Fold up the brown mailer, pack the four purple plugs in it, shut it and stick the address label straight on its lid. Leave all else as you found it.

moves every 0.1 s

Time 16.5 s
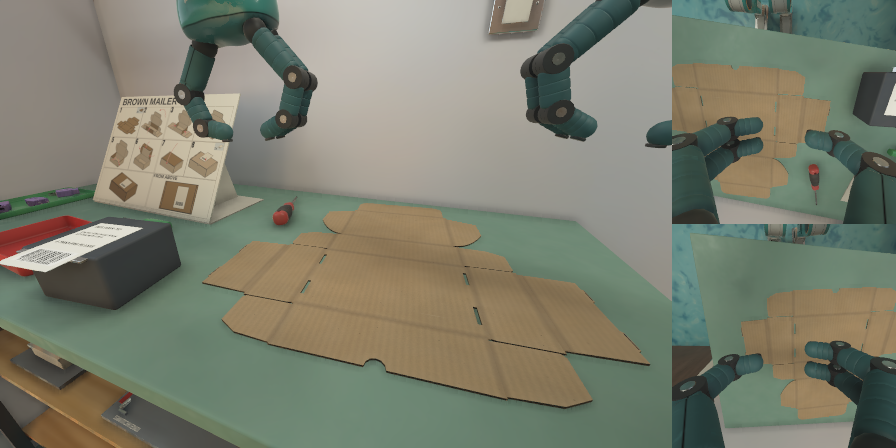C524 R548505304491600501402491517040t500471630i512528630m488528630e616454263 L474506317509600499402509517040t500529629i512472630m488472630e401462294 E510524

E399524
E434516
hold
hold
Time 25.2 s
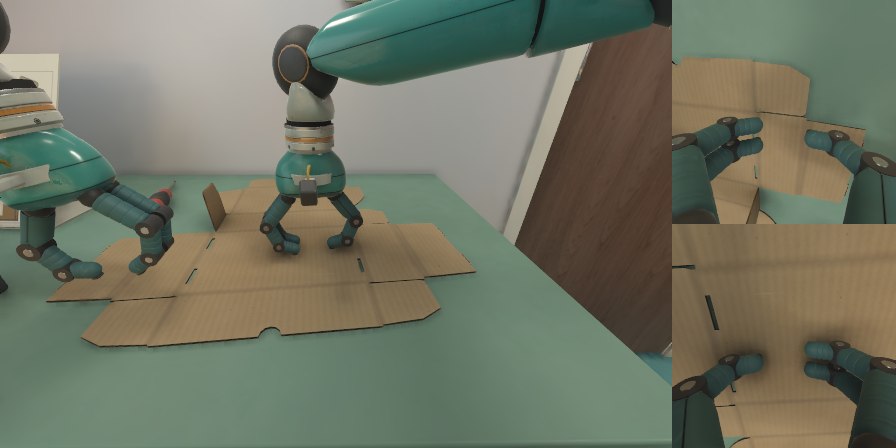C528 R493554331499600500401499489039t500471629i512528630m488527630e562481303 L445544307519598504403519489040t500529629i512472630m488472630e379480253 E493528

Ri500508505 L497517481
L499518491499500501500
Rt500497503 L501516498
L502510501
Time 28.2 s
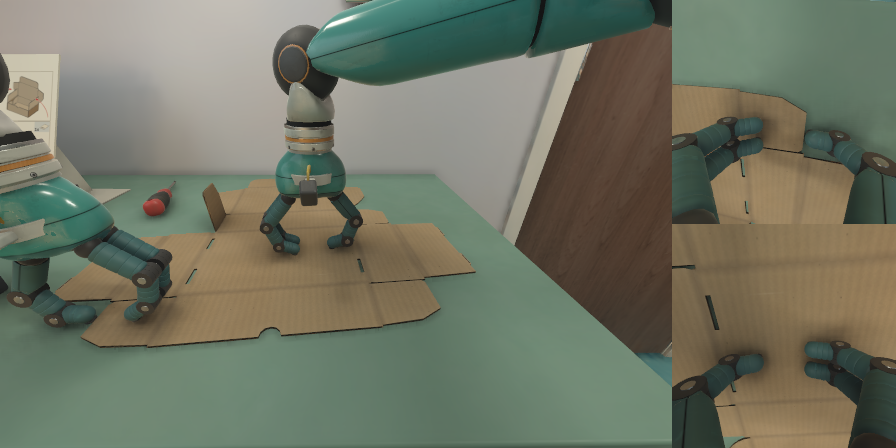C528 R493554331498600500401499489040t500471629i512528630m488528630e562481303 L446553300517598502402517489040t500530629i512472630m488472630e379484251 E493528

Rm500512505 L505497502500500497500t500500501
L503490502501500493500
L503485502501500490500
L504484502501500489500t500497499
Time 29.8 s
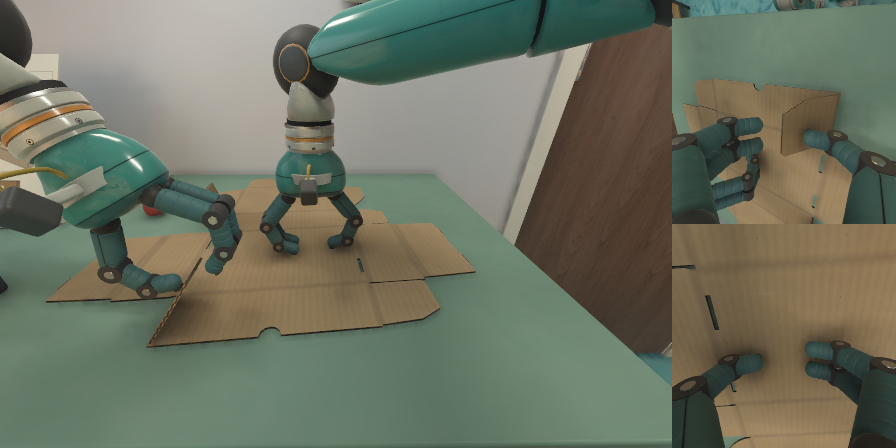C528 R493554332498600500401498489041t500471630i512528631m488529631e562481303 L470543302545589505411545490039t500528631i512472630m488472630e382487255 E493528

Rt500495503 L519517503499500507500t500502501
L515517503500500507500t500502500
L510514502500500506500
Ri500512505m500510505 L505507502t500501499
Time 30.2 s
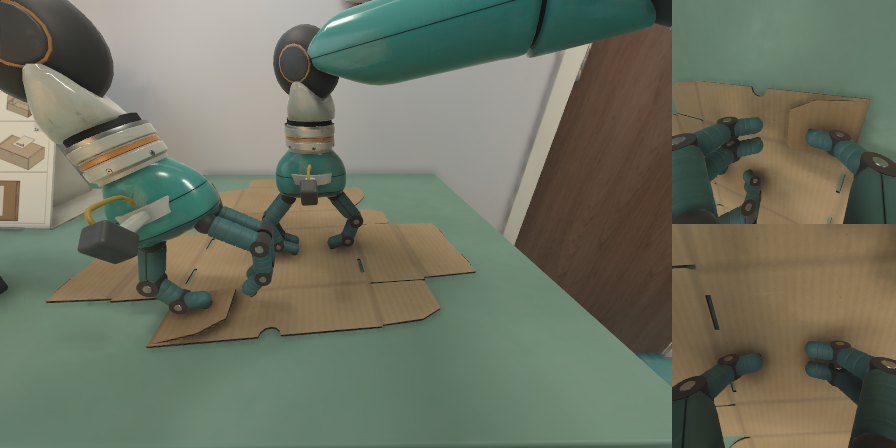C528 R493554331498600500401498489041t500470630i512528631m488529631e562481303 L475549303536593504407536490041t500530631i512472630m488472630e390490262 E493528

Lt500500499
hold
L490496503
Rt500496502 L473486505499500500500t500499500
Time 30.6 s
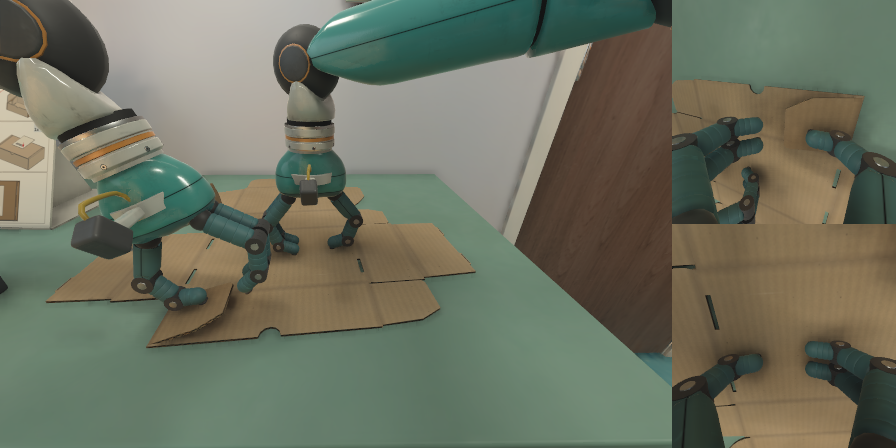C528 R493554331498600500401498489041t500470630i512528631m488529631e562481303 L474548303536593504407536490041t500530630i512472630m488472630e390489262 E493528

L463481509499500502500
Rm500509505 L462482514499500503500
L464488520499500504500
L466495527499500505500
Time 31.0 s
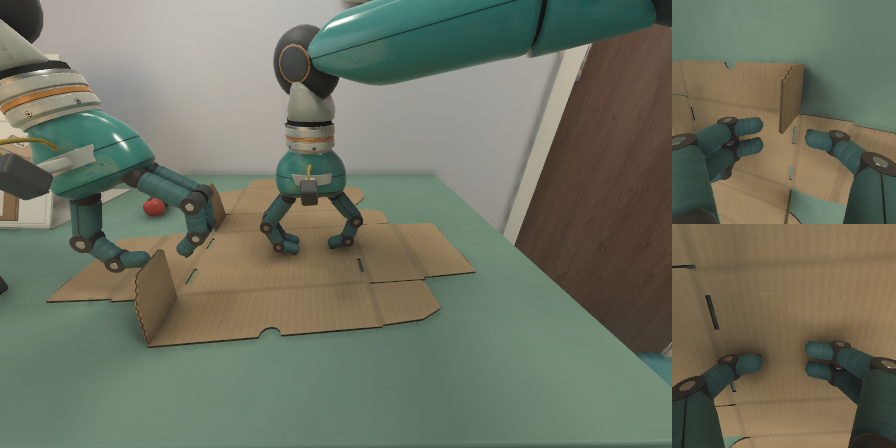C528 R493554331498600500401498489041t500470630i512528631m488529631e562481303 L456540310531595503406531489040t500529630i512472630m488472630e383482258 E493528

L466501529499500505500
Rt500497502 L464505526499500506500
L460509519499500506500
L457512513500500505500
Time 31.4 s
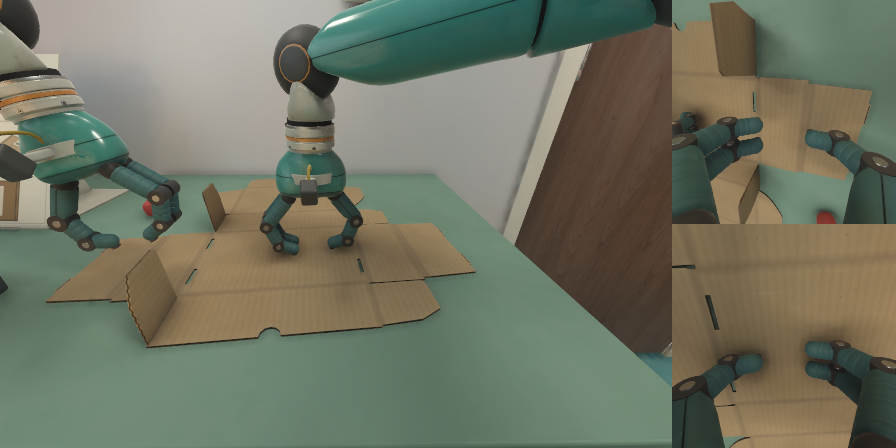C528 R493554331498600500401498489041t500470630i512528631m488529631e562481303 L439542319523597502403523489040t500529630i512472630m488472630e383480258 E493528

Ri500512504m500509504 L457513509500500504500
Rm500508504 L460514508499500504500e494497493
L467516507e497498496
L479517506500500502500e499503498
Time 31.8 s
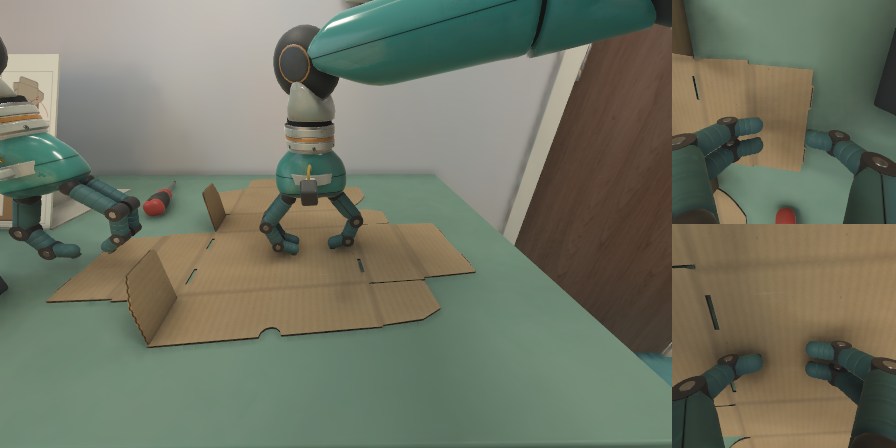C528 R493555331498600500401498489042t500470629i512529631m488529631e562481303 L423548321519598501402519489040t500529630i512472630m488472630e381480255 E493528

Rt500498501 L490518504
L498518502500500501500
L501512502
hold
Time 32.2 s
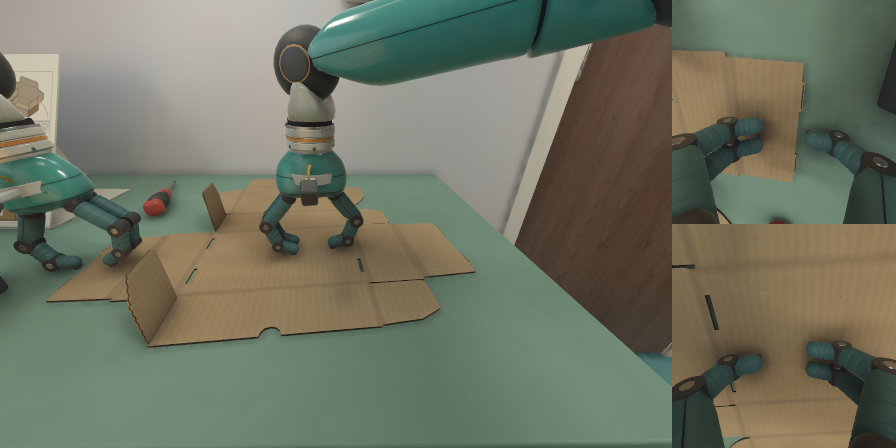C528 R493554332498600501401498489042t500470629i512529630m488529630e562481303 L422553322517598502402517489040t500529629i512472630m488472630e381482255 E493528

L501506501
R500516499i500510505
Rm500507505 L501505501
Rt500499502 L502504501
L505503502t500501502
Ri500510505 L508502502
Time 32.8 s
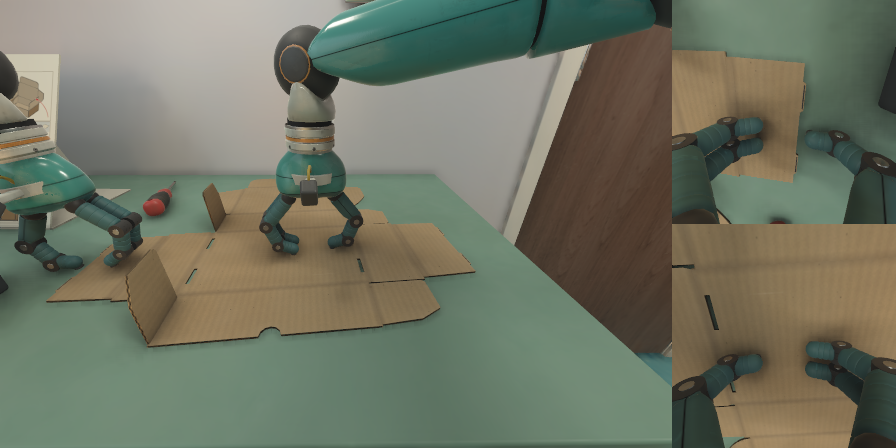C528 R493554332498600500401498489042t500470629i512529630m488529630e562481303 L423553322517599502402517489040t500529629i512472630m488472630e382482255 E493528

L509501502t500501502
L508499502
Ri500509505 L505494502500500497500
Rt500500501 L504491502500500495500
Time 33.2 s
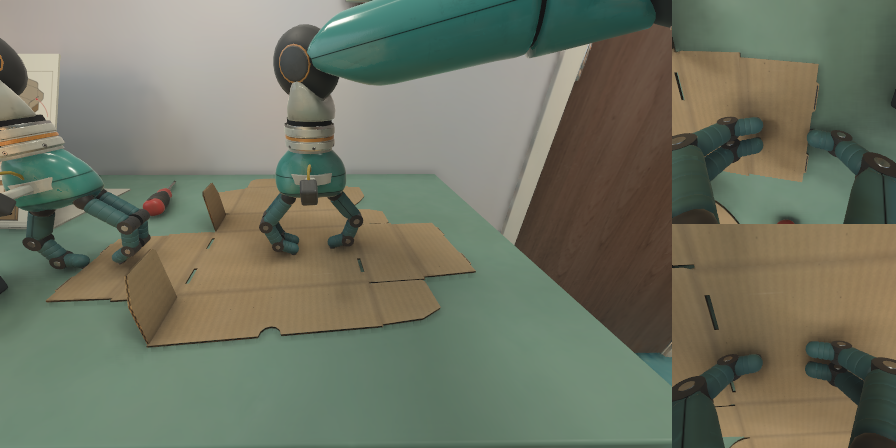C528 R493554331498600500401498489042t500470629i512529630m488529630e562481303 L425551322518598502402518489043t500532631i512472630m488472630e382482256 E493528

Rm500507504 L504489502500500495500t500497499
L505489502500500496500t500496499
L506489502500500496500t500494498
Rt500501501 L507490502500501495500t500493498
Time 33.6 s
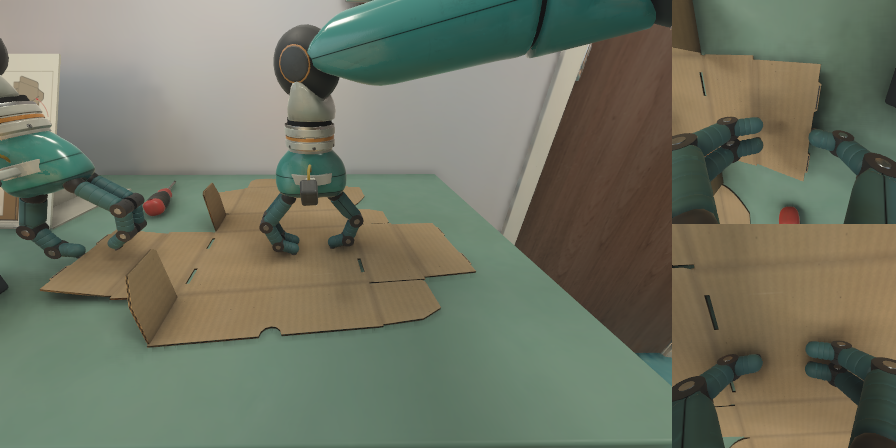C528 R493554332498600500401498489042t500470629i512529630m488529630e562481303 L426546323524597502404524489044t500534631i512472630m488472630e381480255 E493528

Rm500506504 L508491502500501495500
Rm500506504 L509491502500500495500t500492497
Rm500506505 L510490503501500495500t500491497
Rt500502501i500509506 L509493503500500496500t500491497
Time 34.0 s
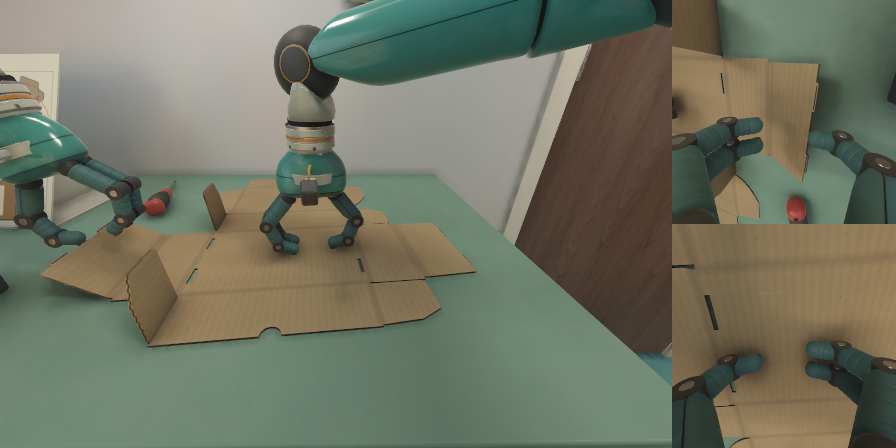C528 R493554332498600500401498489042t500470629i512529630m488529630e562481303 L428541323529596503405529489043t500532630i512472630m488472630e380479254 E493528

L507498502t500491498
Ri500508506 L505501502500501498500
hold
hold
